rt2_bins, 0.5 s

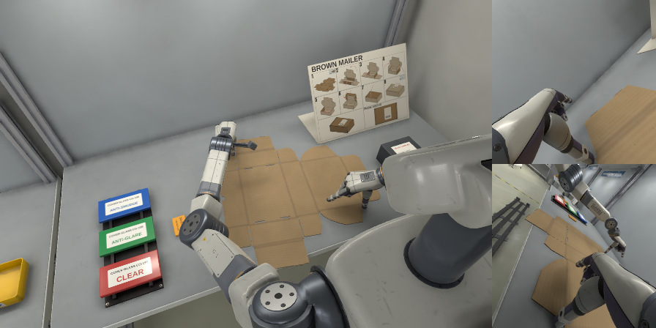R 406 -158 25, 10 22 -97, 39 89 24, 74, tips 18 -14 122, 15 106 124, 6 43 75, -10 40 66, -21 39 59. L 821 100 39, 43 -17 -89, -83 33 -46, 74, tips 17 14 122, 15 -106 124, 6 -43 75, -10 -40 66, -21 -38 60. Base. Camera -62 303 868, 65 -18 -74, -33 -94 -5

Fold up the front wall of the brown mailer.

0 145 125 128 128 128 117 109 126 130 129 128 128 128 128 128 128 128 128 128 128 128 128 95 171 123 137 150 112 47 128 126 129 128 128 128 128 128 128 128 128 128 128 128 128 128 128 128
